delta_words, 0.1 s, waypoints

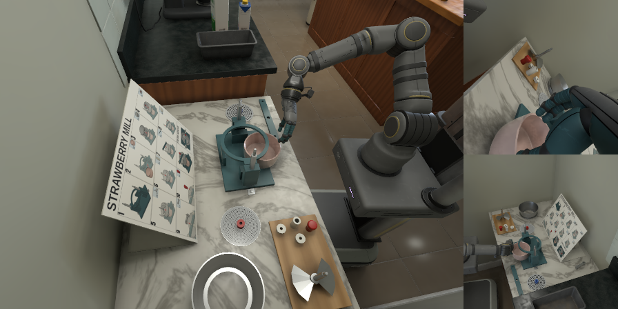R 185 562 507, -25 95 -18, -3 -19 -98, 50, tips 13 8 104, 18 71 105, 3 71 105. Base. Camera 666, 2 80 60, 100 -3 0

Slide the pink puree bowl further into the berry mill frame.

R right 12 down 23 near 11 tipaway 7 ccw 7 tipleft 6 open 1t500501500i500499500m500500500 B500500500
